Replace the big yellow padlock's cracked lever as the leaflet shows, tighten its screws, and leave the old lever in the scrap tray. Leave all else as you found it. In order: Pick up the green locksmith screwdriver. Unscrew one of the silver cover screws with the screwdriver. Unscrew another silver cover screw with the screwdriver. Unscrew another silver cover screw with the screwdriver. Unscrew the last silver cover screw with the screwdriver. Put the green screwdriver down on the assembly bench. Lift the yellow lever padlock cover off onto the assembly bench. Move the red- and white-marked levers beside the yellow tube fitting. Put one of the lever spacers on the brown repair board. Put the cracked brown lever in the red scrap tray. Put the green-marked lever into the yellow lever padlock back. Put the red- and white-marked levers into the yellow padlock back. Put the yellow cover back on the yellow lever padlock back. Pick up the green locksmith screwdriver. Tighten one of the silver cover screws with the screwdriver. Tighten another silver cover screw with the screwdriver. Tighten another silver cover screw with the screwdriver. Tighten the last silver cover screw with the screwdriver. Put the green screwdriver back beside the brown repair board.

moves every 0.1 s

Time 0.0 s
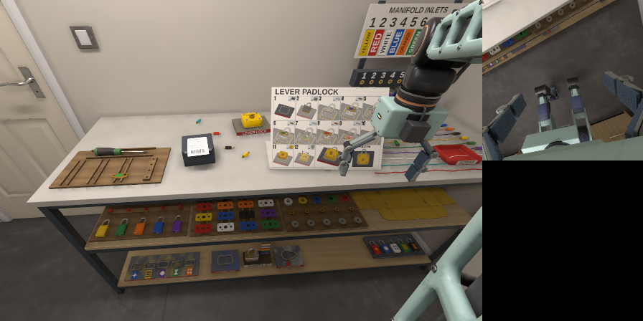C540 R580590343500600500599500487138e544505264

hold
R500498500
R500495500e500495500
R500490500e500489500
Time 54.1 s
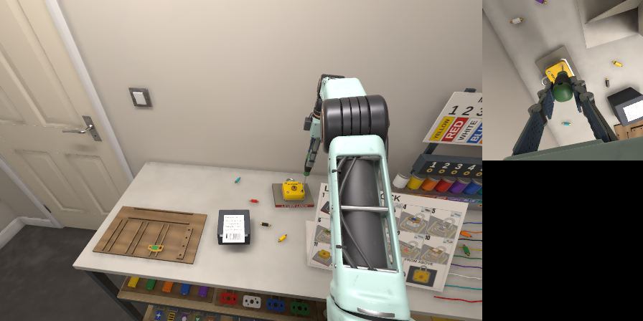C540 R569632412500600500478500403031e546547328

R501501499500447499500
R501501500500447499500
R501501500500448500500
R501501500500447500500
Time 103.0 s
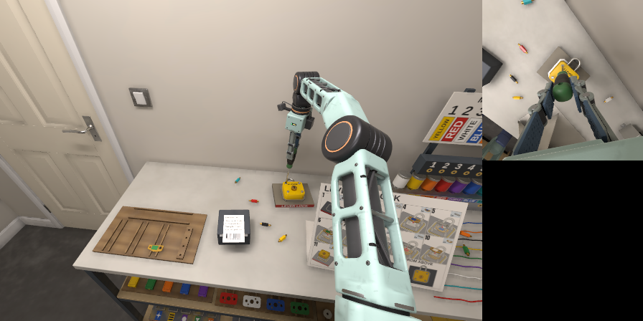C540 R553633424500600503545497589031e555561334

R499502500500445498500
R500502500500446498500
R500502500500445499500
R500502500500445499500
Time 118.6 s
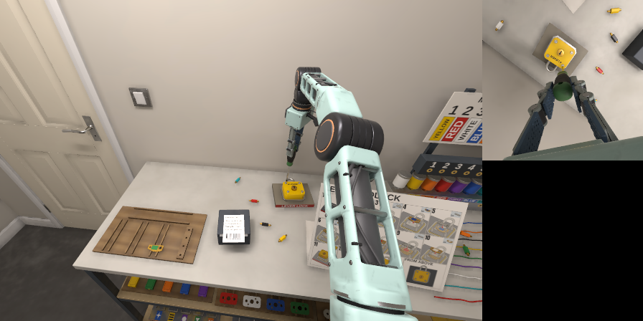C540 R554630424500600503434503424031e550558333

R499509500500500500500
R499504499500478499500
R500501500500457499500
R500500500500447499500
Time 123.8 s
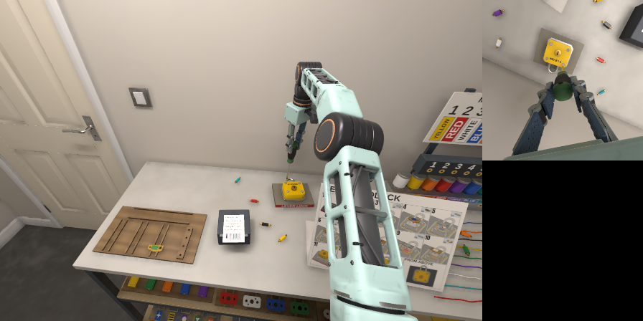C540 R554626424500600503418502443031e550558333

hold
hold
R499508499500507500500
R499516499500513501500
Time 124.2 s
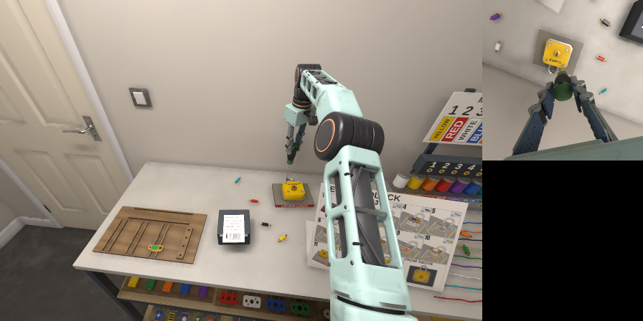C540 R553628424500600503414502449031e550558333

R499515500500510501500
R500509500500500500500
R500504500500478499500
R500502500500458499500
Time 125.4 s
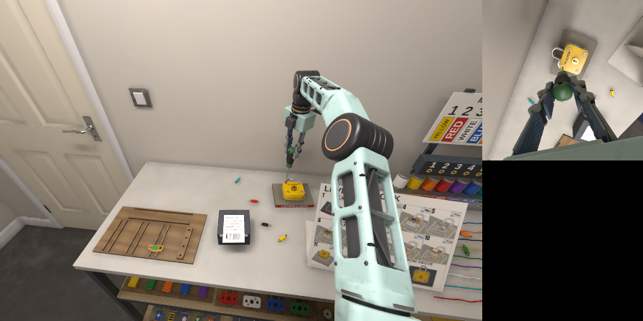C540 R553632424500600504566503425031e554559333

R500501500499447499500
R499501500499448499500
R499501499500447498500
R499501499500447499500e506503500
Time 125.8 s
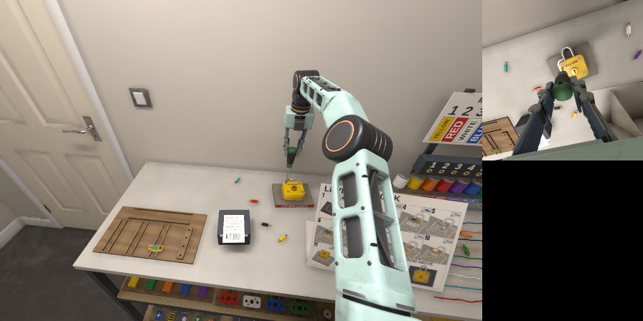C540 R553632424501600503600499495031e555561334

R500501499499448499500
R500501500499448499500
R500501499500446499500
R500501499500448499500
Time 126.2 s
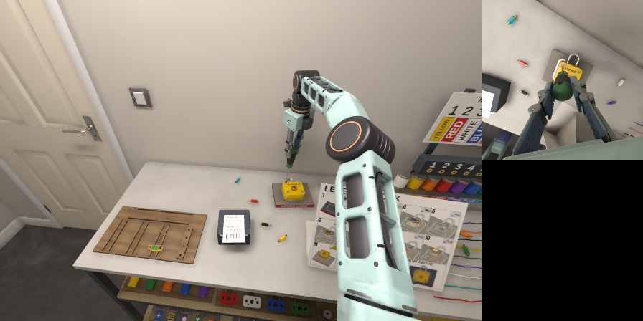C540 R553632424501600504573497568031e557562334

R500501500499447499500
R500501500499447498500
R499501499500448498500e506504500
R500501499500447499500
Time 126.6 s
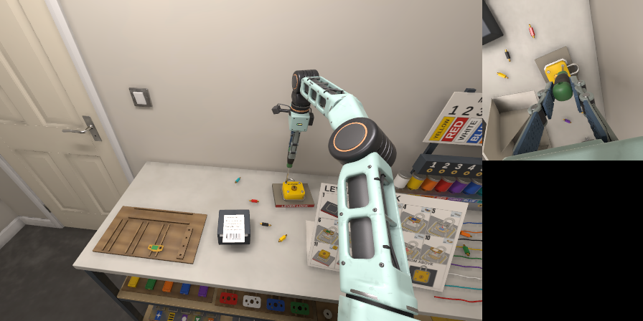C540 R553632424501600503512496599031e558563334

R501501500499447499500
R500501500499447499500
R499501500500447498500
R500501500500452499500
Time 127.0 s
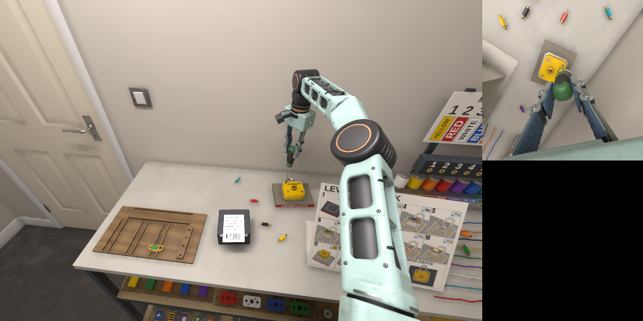C540 R553631424501600504430498572031e559564334

R500500500500474500500
R500497500500497501500
R499488500500505500500
R500479500500508501500
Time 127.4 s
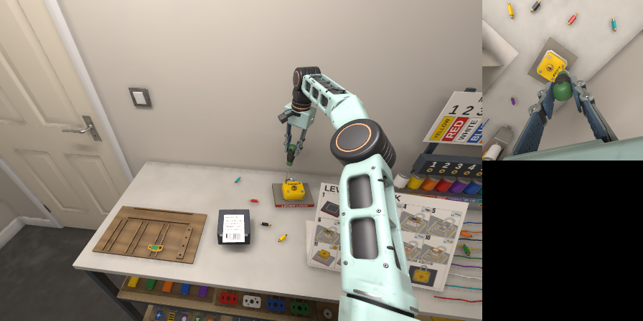C540 R553628424500600503424498565031e559563334

R500484500500526501500
R500495500499545501500
R500500500499553501500
R500500500500554501500
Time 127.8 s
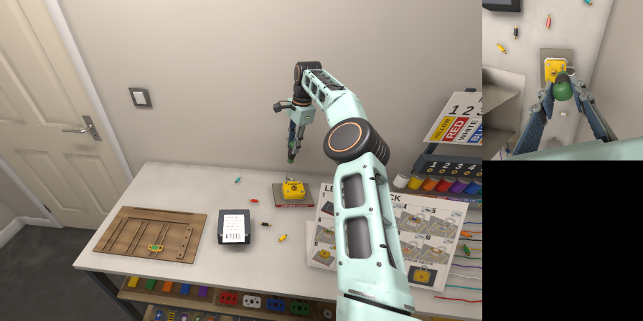C540 R553626424501600503480498598031e556563334

R500499500500555502500e502499498
R500500500500555502500
R501501500500556502500
R499500500500555502500
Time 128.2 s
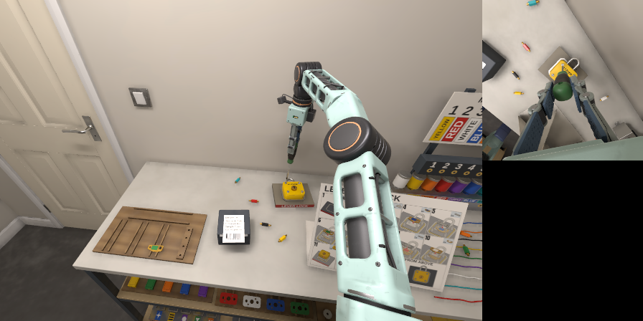C540 R553626424500600503560497580031e556562334

R500499499500555502500
R500499500500555502500
R500499500500556502500
R500500500500556502500
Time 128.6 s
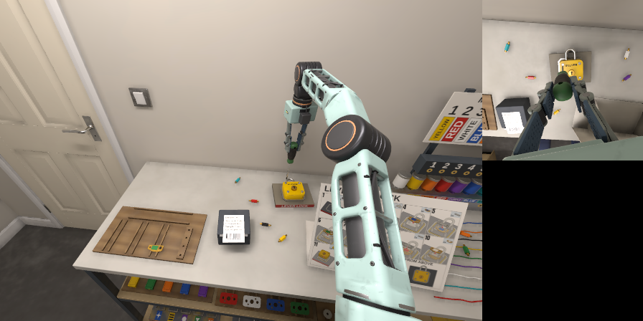C540 R553626424500600503598499520031e555561334

R500500500499555502500
R500500500499555502500
R500500500500554502500e501498499
R500499500500556501500
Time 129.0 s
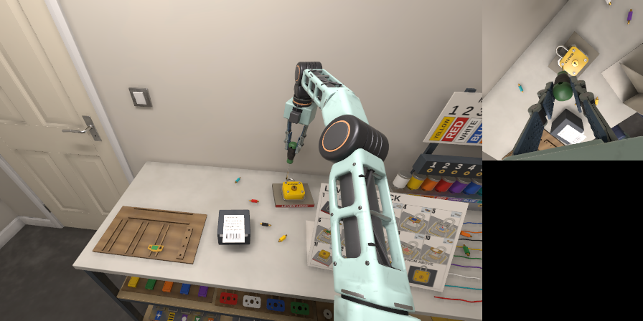C540 R553626424500600503574502433031e553561334

R500499500500556502500
R500500500500556502500
R500500500500555502500
R500500500500555502500
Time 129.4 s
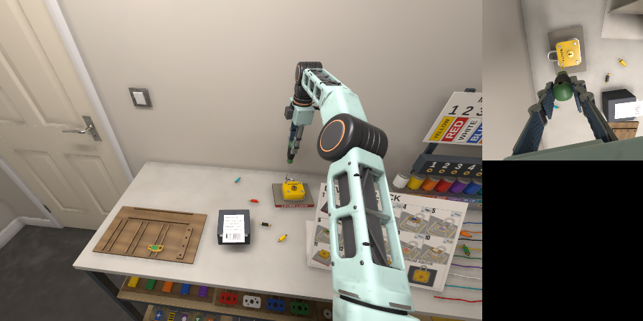C540 R553626424499600503499503400031e552560334

R500500500500555501500
R500499500500551501500
R500499500500531501500
R500500500500511500500
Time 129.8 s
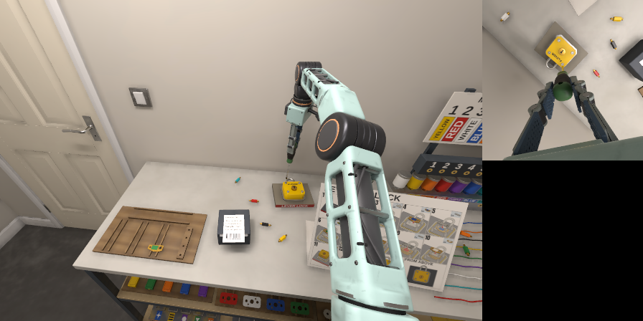C540 R553626424500600503444503418031e551559334

R501500500500502500500
hold
R500501500500501500500
R500508500500508500500e505501500
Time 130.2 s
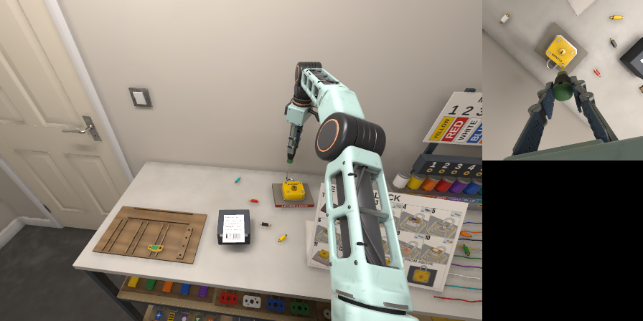C540 R553626424500600503441503419031e551559334

R500515500500513501500e506501500
R501514500500509501500
R500510500500500500500
R500504500500479499500
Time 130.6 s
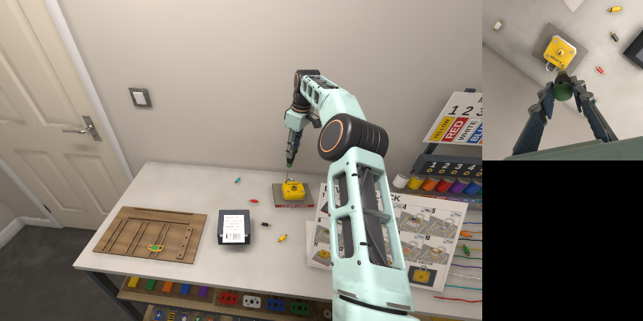C540 R553632424500600503437503422031e552559334

R500501500500458499500
R500501499500449499500
R500501499500448499500
R500501500500447498500
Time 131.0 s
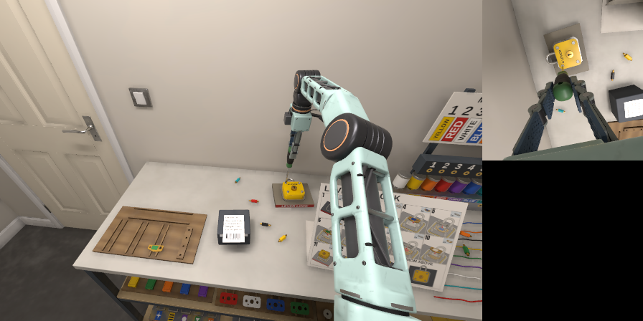C540 R553632424500600504508504400031e554559333

R500501500500449498500
R500501500500449498500
R500501500499447499500
R500501500499448499500e505508502
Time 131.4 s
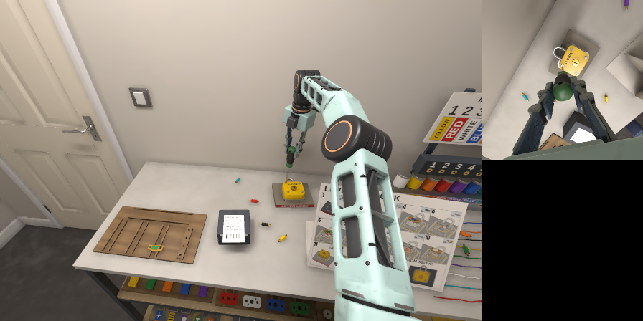C540 R553632424500600503569502428031e555561334

R500501500500448498500
R500501499500448498500
R500501500500447499500
R500501500499447498500
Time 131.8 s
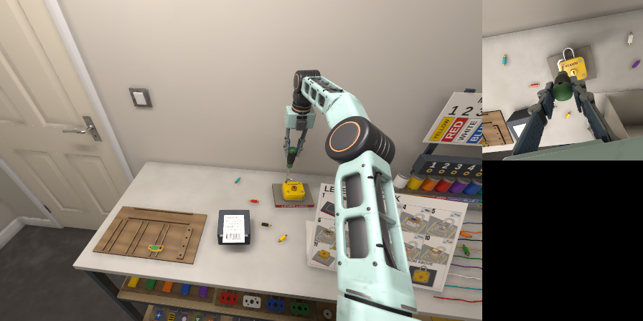C540 R554632424500600503600500509031e557562334

R500501500500447498500
R499501500500449498500
R500501500500448498500
R500501500500448498500e504505502
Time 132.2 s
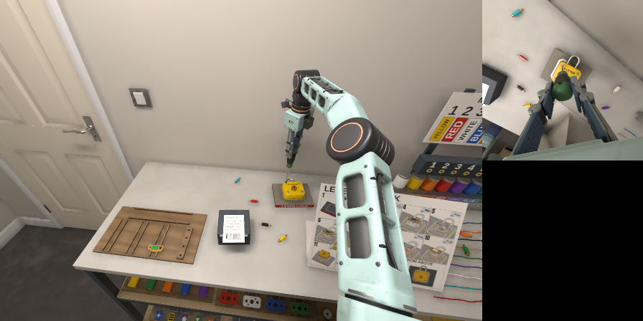C540 R553632424501600503565497576031e557563334

R500501500500448498500
R500501500500448498500
R500501500500448498500
R500501500500447498500
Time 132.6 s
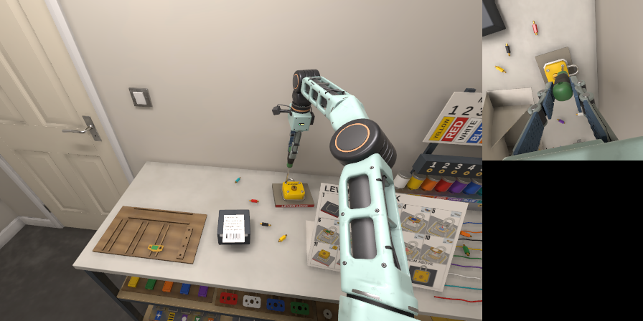C540 R553632424501600503491497600031e559563334

R500501500500447498500
R500501500500448498500
R500501500499452498500
R501501500499470499500
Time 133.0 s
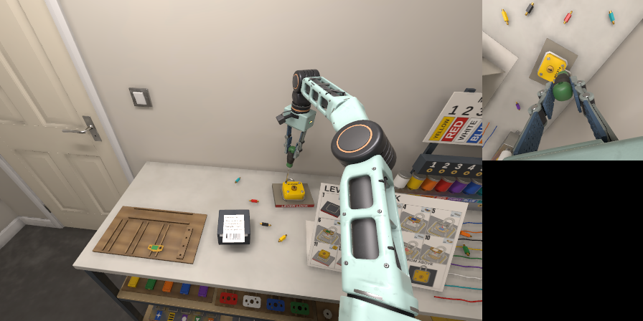C540 R553632424501600503427498569031e560564334

R500501500500490500500
hold
hold
R500491501499504500500
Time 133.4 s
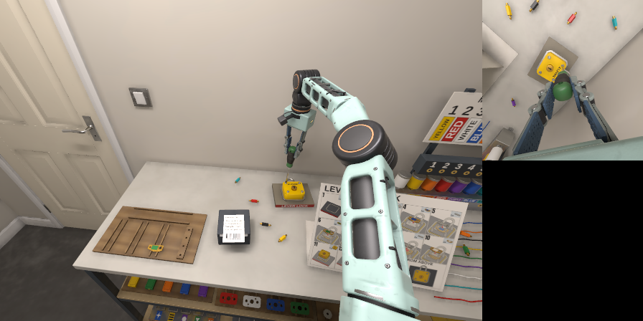C540 R553631424501600503425498566031e560564334

R501483500500508500500
R509486499501514500500
R519494499501518501500e510501498
R524499500500519501500
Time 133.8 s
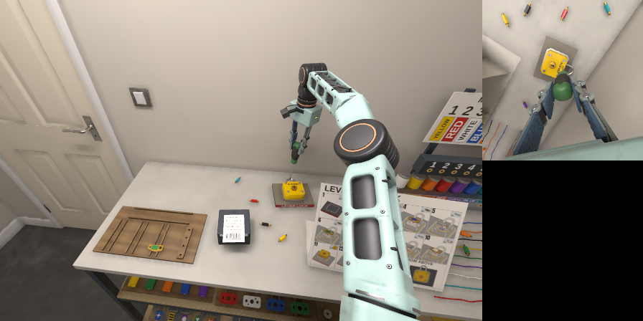C540 R559627424501600504442497581031e560563333

R525501499500519501500
R523500499501519500500
R522499499501521500500
R513499500501532501500
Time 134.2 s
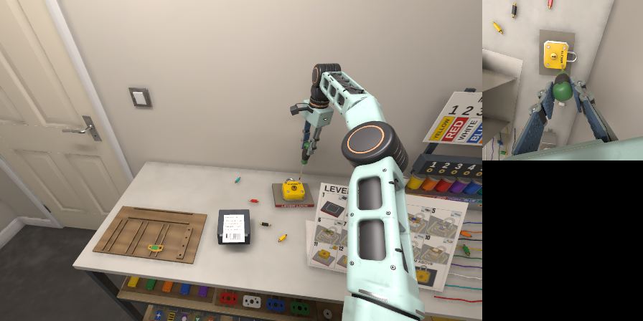C540 R568627423501600505471496596031e564564332

R504500500500544502500
R500500500500549502500
R500500500500551502500
R500499500500550502500
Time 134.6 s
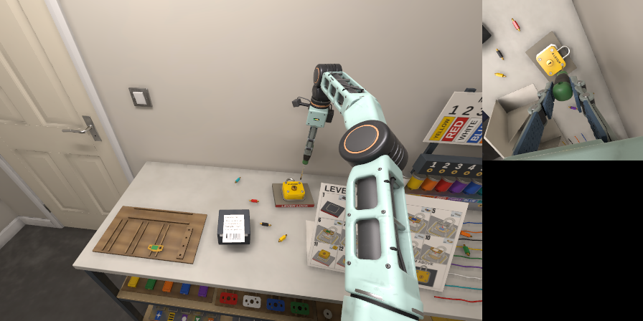C540 R569627423501600504544496590031e563563333

R500499500500551503500
R500499500501551503500
R500500499501552503500
R500500499500550502500e501499500
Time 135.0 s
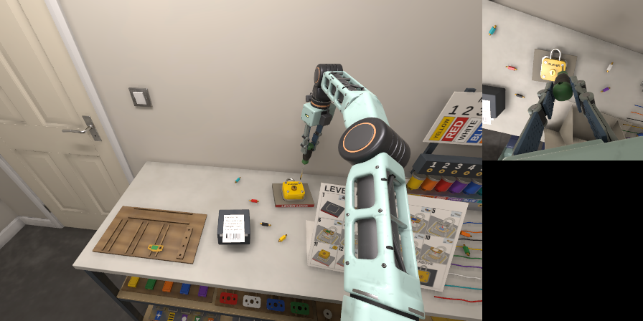C540 R569627423501600505594498534031e563562332

R500500500500550503500
R500500500500551503500
R500500499500551503500
R500499500500551502500
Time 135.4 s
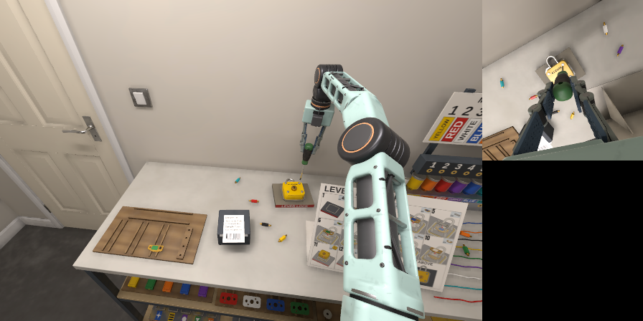C540 R569627423500600504591501459031e562562332

R500499500500551502500
R500499500500551503500
R500500500501551503500
R500500501501551502500e501499500
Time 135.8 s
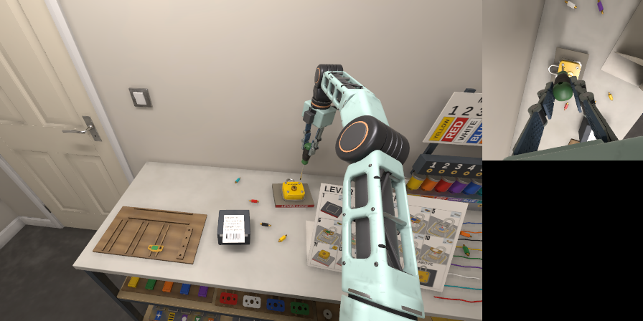C540 R569627423500600505536505407031e561560332

R500500500500547502500
R501500500500529502500
R500499500500511501500
hold
